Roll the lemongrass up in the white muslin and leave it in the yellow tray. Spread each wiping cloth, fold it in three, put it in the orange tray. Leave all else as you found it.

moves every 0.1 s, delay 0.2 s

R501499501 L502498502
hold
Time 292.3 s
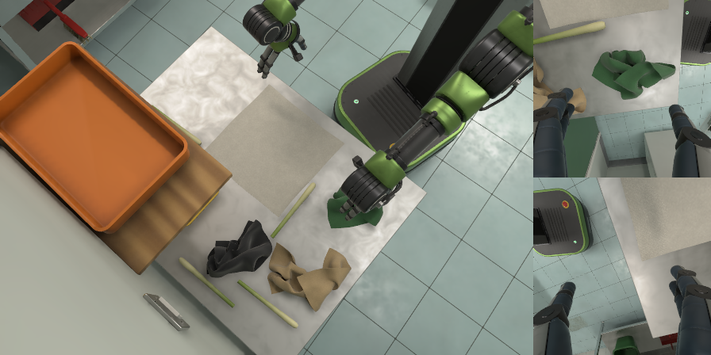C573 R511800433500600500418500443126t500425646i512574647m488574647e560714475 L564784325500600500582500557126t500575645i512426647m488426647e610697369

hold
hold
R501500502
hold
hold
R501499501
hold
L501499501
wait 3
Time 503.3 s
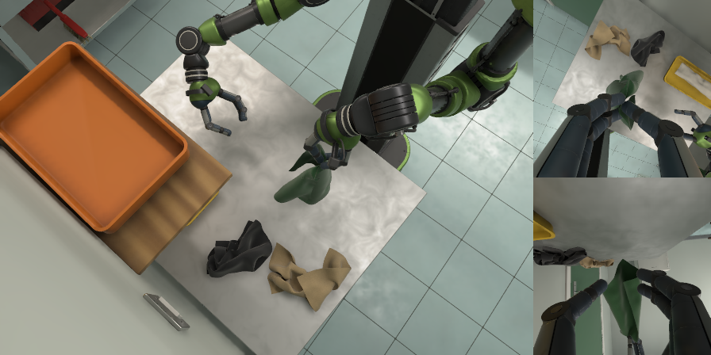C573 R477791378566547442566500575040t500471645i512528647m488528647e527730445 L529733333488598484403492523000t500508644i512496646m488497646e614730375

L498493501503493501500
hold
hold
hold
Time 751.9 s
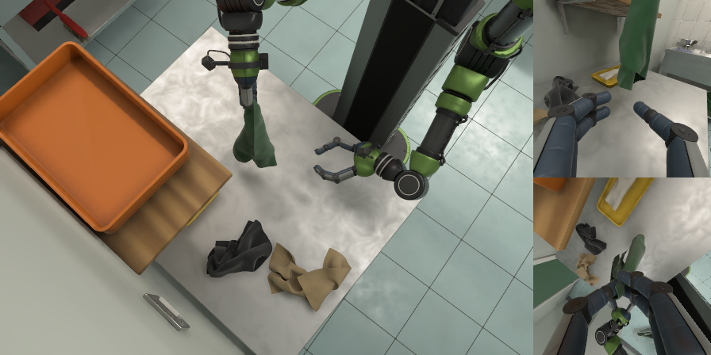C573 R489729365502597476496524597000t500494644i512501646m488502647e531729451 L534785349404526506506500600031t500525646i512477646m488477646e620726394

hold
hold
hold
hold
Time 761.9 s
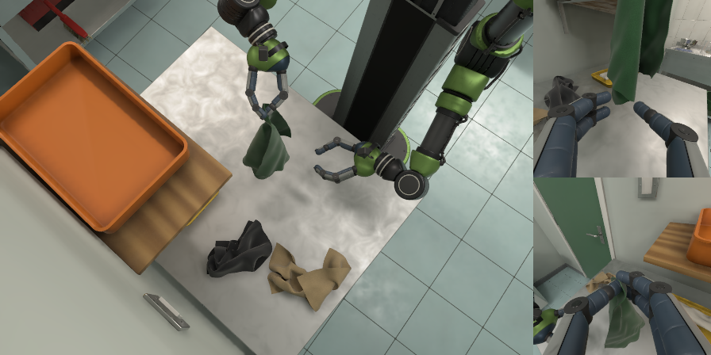C573 R498728358492541409400500509000t500496644i512500646m488503648e549725464 L534785349404526506506500600031t500525646i512477646m488477646e620726394

hold
hold
hold
hold
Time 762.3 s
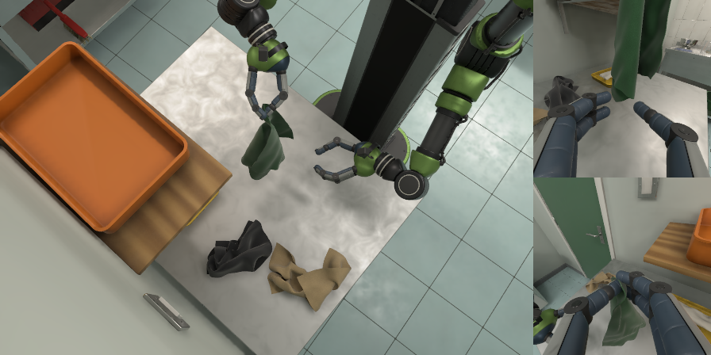C573 R498728358492541409400500509000t500496644i512500646m488503648e549725464 L534785349404526506506500600031t500525646i512477646m488477646e620726394

hold
hold
hold
hold
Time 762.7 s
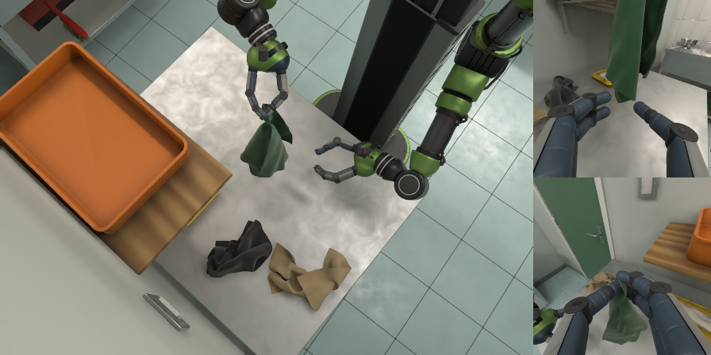C573 R498728358492541409400500509000t500496644i512500646m488503648e549725464 L534785349404526506506500600031t500525646i512477646m488477646e620726394

hold
hold
hold
hold
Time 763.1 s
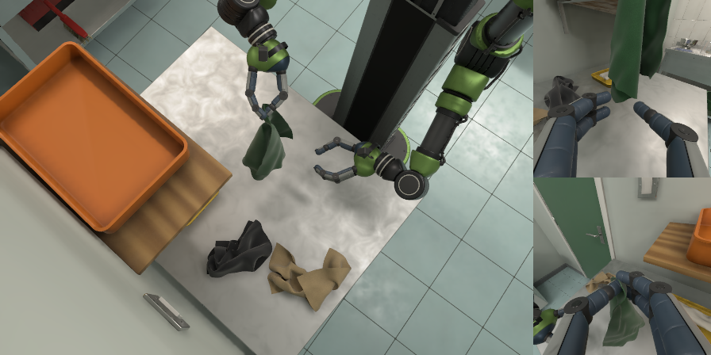C573 R498728358492541409400500509000t500496644i512500646m488503648e549725464 L534785349404526506506500600031t500525646i512477646m488477646e620726394

hold
hold
hold
hold
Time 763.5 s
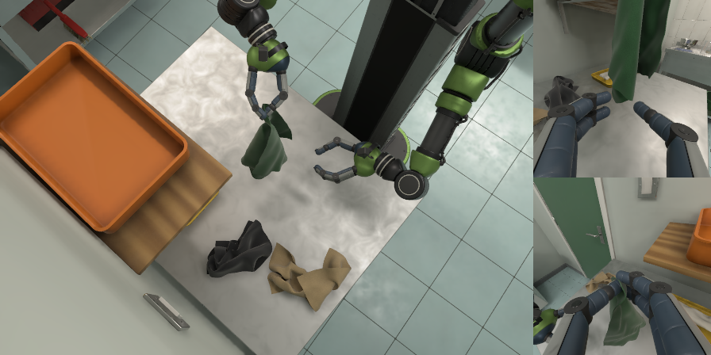C573 R498728358492541409400500509000t500496644i512500646m488503648e549725464 L534785349404526506506500600031t500525646i512477646m488477646e620726394

hold
hold
hold
hold
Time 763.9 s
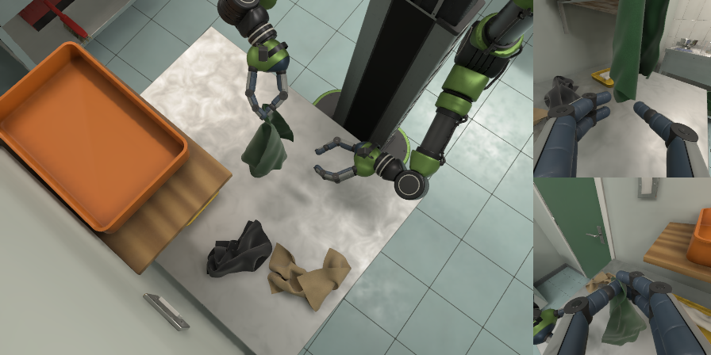C573 R498728358492541409400500509000t500496644i512500646m488503648e549725464 L534785349404526506506500600031t500525646i512477646m488477646e620726394

hold
hold
hold
hold
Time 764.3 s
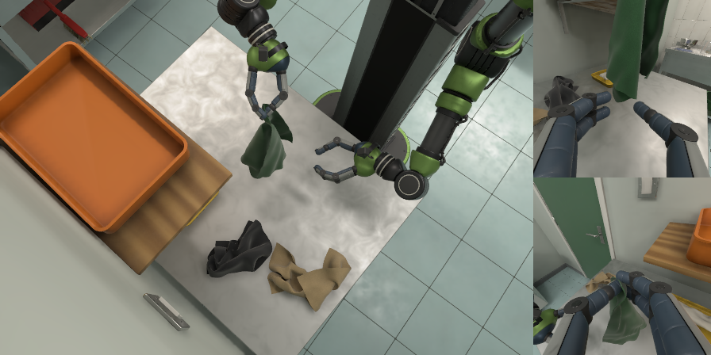C573 R498728358492541409400500509000t500496644i512500646m488503648e549725464 L534785349404526506506500600031t500525646i512477646m488477646e620726394

hold
hold
hold
hold
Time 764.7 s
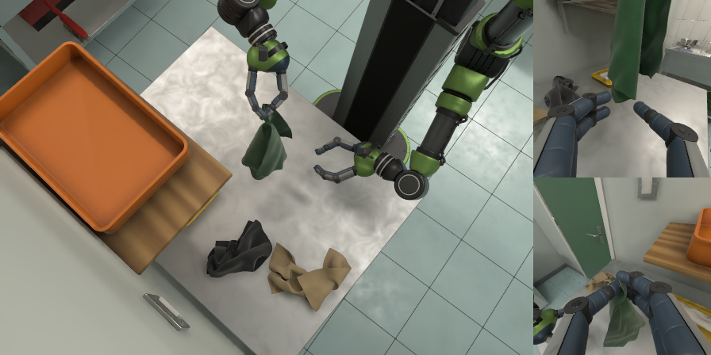C573 R498728358492541409400500509000t500496644i512500646m488503648e549725464 L534785349404526506506500600031t500525646i512477646m488477646e620726394

hold
hold
hold
hold
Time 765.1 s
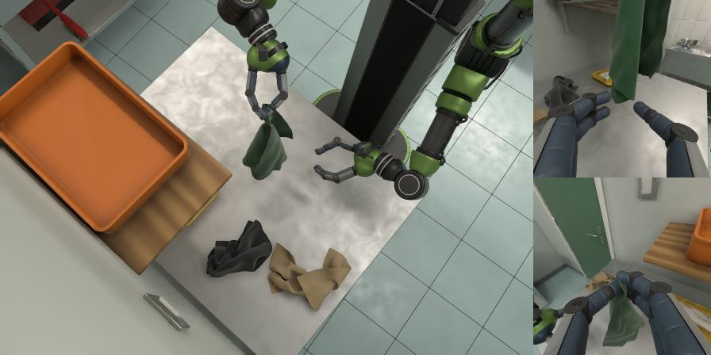C573 R498728358492541409400500509000t500496644i512500646m488503648e549725464 L534785349404526506506500600031t500525646i512477646m488477646e620726394

hold
hold
hold
hold
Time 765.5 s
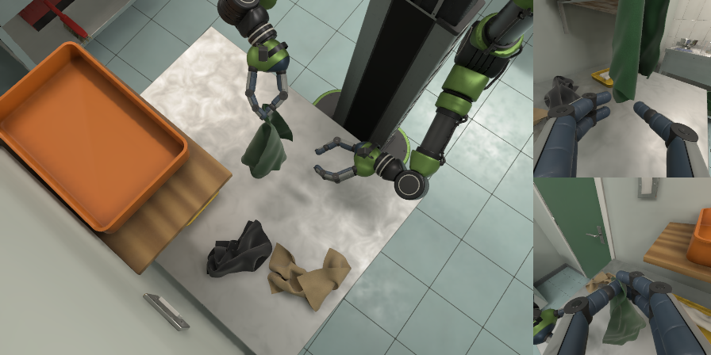C573 R498728358492541409400500509000t500496644i512500646m488503648e549725464 L534785349404526506506500600031t500525646i512477646m488477646e620726394

hold
hold
hold
hold
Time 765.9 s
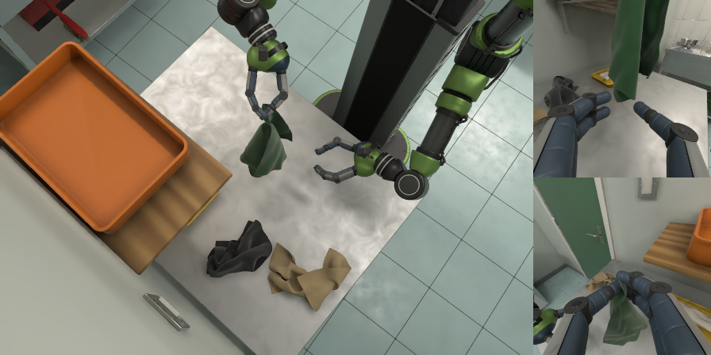C573 R498728358492541409400500509000t500496644i512500646m488503648e549725464 L534785349404526506506500600031t500525646i512477646m488477646e620726394

hold
hold
hold
hold
hold
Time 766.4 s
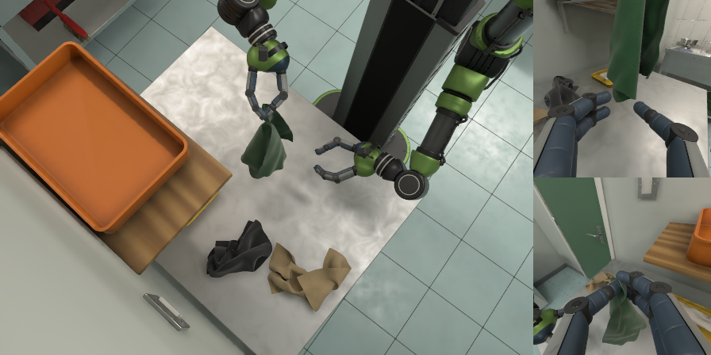C573 R498728358492541409400500509000t500496644i512500646m488503648e549725464 L534785349404526506506500600031t500525646i512477646m488477646e620726394

hold
hold
hold
hold
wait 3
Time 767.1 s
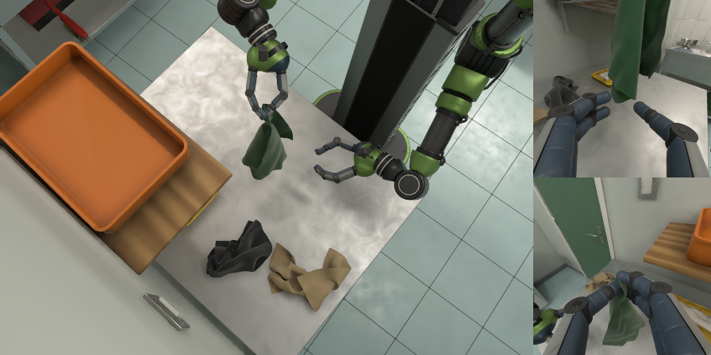C573 R498728358492541409400500509000t500496644i512500646m488503648e549725464 L534785349404526506506500600031t500525646i512477646m488477646e620726394

hold
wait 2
L499498502500501501500t500496500i500503500m500504500
L497497504500502501500t500494498i500504499m500504499
L494494507500504501500t500497500i500503500m500502500
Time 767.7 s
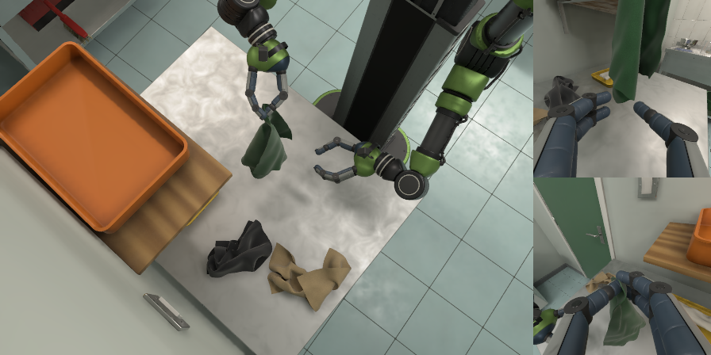C573 R498728358492541409400500509000t500496644i512500646m488503648e549725464 L534785349404526506506500600029t500524646i512477646m488477646e620726394

L493493510500505501500t500494498i500505499m500504499
L491492511500507502500t500488495i500510497m500509497
L491491512500507502500t500502501i500499501m500500501
L491491511500507502500
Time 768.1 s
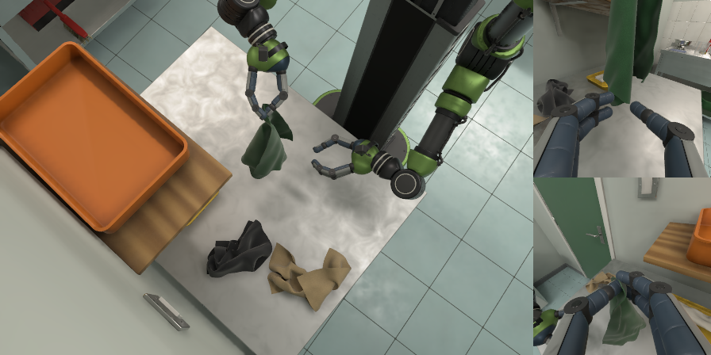C573 R498728358492541409400500509000t500496644i512500646m488503648e549725464 L532783352404525511512500599015t500515643i512484645m488483645e621727393

L491491512500507501500
L491492512500507501500t500503501
L491492512500507501500
L491491512501507502500
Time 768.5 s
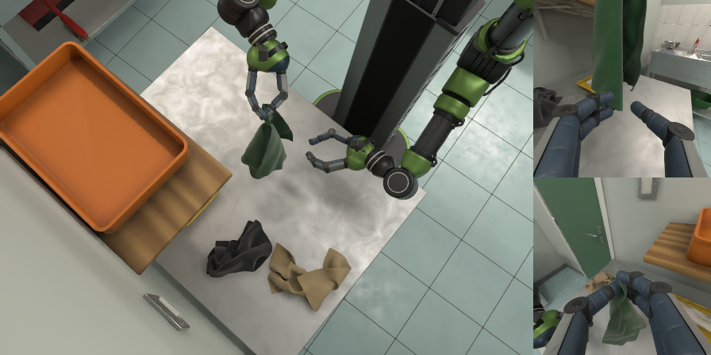C573 R498728358492541409400500509000t500496644i512500646m488503648e549725464 L528780357405523519520500598023t500521646i512480647m488481647e622727391

L492491511501507502500
L493493509500506502500
L495495506500504501500
L497497504
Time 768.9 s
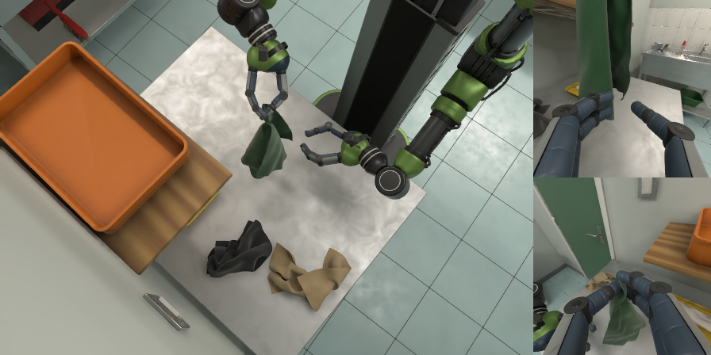C573 R498728358492541409400500509000t500496644i512500646m488503648e549725464 L525777360406521527528500596023t500521646i512480647m488480647e622727388

hold
hold
hold
hold
